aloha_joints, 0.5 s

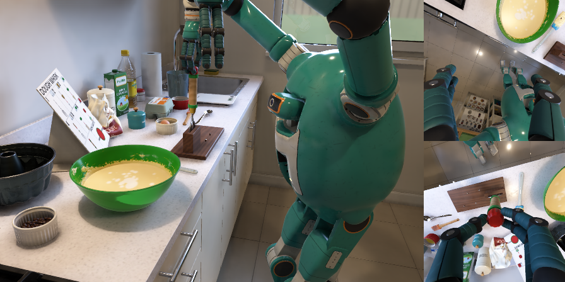R joints 133 64 -93 99 126 -93 3, 409 -146 296, 1 -1 -100, 54 84 0, 21, tips 0 -19 145, 12 19 146, -12 18 146. L joints 135 73 -87 79 122 -115 130, 424 279 400, 0 1 -100, 0 -100 -1, 126, tips 0 75 145, 12 -74 147, -12 -74 147. Torso joints 480. Base. Camera 522 978 497, -15 -92 -37, -99 15 2
[2.348, 1.269, -1.522, 1.381, 2.125, -2.011, 2.266, 1.00, 0.000, 0.075, 0.145, 0.012, -0.074, 0.147, -0.012, -0.074, 0.147, 2.325, 1.120, -1.620, 1.728, 2.192, -1.627, 0.052, 0.16, 0.000, -0.019, 0.145, 0.012, 0.019, 0.146, -0.012, 0.018, 0.146, 0.480, 0.000, 0.000, 0.000]

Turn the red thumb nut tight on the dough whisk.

[2.338, 1.265, -1.526, 1.380, 2.125, -2.006, 2.263, 1.00, 0.000, 0.075, 0.145, 0.012, -0.074, 0.147, -0.012, -0.074, 0.147, 2.460, 1.096, -1.831, 1.723, 2.279, -1.530, 1.108, 0.05, 0.000, -0.008, 0.141, 0.012, 0.011, 0.143, -0.012, 0.010, 0.143, 0.481, 0.000, 0.000, 0.000]
